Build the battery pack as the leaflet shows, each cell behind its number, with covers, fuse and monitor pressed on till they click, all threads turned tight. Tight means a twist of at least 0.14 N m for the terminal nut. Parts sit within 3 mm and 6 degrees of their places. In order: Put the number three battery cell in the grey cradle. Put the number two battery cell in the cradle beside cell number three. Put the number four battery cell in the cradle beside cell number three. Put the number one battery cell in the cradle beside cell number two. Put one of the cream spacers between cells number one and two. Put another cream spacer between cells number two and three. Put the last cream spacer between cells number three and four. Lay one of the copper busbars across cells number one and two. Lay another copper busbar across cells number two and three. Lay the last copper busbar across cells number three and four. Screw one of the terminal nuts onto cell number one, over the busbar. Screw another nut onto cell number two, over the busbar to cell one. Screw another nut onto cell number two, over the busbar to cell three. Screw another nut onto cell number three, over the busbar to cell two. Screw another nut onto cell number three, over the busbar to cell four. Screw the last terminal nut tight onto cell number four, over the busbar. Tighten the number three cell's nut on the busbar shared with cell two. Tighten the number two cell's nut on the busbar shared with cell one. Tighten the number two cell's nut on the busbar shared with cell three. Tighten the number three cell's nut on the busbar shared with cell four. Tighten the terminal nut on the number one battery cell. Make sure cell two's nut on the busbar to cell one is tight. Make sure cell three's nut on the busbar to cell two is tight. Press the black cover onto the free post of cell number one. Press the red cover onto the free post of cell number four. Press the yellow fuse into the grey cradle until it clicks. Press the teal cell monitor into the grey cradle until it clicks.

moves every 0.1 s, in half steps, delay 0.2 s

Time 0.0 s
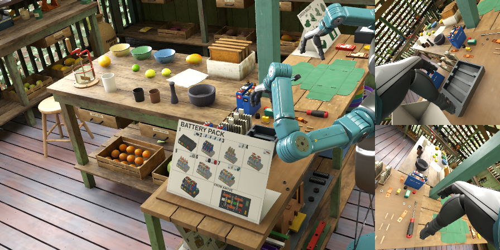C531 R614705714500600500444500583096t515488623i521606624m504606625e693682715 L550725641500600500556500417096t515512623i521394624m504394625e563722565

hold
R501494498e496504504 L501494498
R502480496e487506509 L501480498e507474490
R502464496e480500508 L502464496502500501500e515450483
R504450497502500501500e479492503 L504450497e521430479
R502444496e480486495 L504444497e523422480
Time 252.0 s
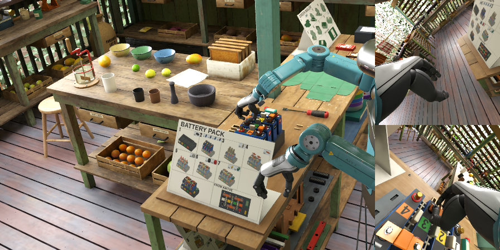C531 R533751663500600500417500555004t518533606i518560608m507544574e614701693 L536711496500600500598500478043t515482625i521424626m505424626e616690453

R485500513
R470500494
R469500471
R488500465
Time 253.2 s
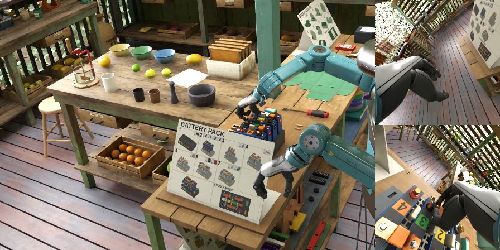C531 R534752666500600500417500555004t518533606i518561608m507544574e615702694 L536711497500600500598500478043t515482625i521424626m505424626e616690453

R509504478
R527502504
R531498529
R509500536
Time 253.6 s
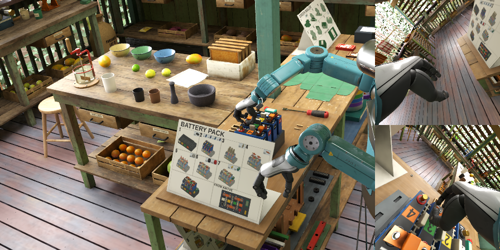C531 R532753661500600500417500555004t517533606i518560608m507544574e612701691 L536711496500600500598500478043t515482625i521424626m505424626e616690453

R491502536
R474498498i500498499
R471500468
R487500462
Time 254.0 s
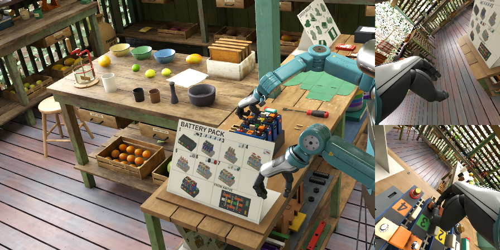C531 R534752666500600500417500555005t518533606i518561608m507544574e615701694 L536711496500600500598500478043t515482625i521424626m505424626e616690453

R509504478
R528502507e517492515
R530498530
R509500536
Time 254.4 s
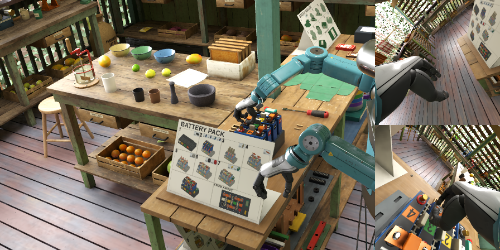C531 R532753660500600500417500555004t518533606i518560608m507544574e612701691 L536711496500600500598500478043t515482625i521424626m505424626e616690453

R491502536
R479502505
R470498470
R479494465
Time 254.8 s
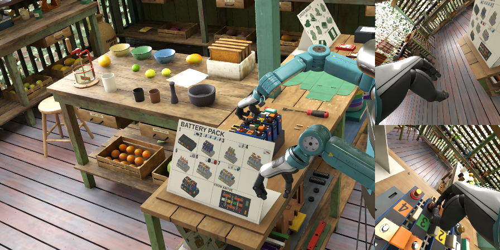C531 R534752666500600500417500555004t518533606i518561608m507544574e615701694 L536711496500600500598500478043t515482625i521424626m505424626e616690453

R491488478
R509486504t503503498
R521484517t501501500
R515490514
